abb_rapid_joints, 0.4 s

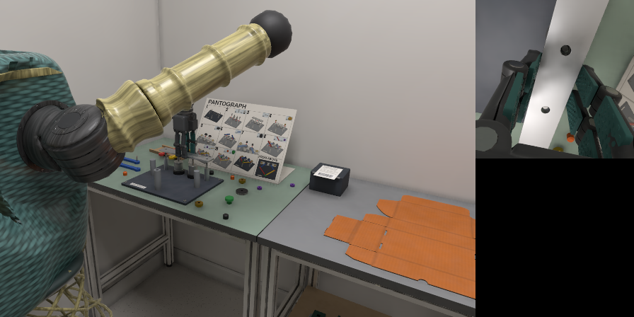R joints 121 30 52 111 -71 -63 -17, 680 -76 108, 0 0 -100, 99 -10 0, 39. Torso joints 565. Base. Camera -446 -786 563, 86 37 -34, 41 -91 3
MoveAbsJ [120.5,30.5,52.4,111.0,-70.7,-62.9,-17.1], vmax, fine, tool0;
g_MoveTo 39.4;
Set_torso [565.2];
Set_base [0.0,0.0,0.0];

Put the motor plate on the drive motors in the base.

MoveAbsJ [120.0,30.2,51.9,111.1,-71.3,-62.1,-16.7], vmax, fine, tool0;
g_MoveTo 29.7;
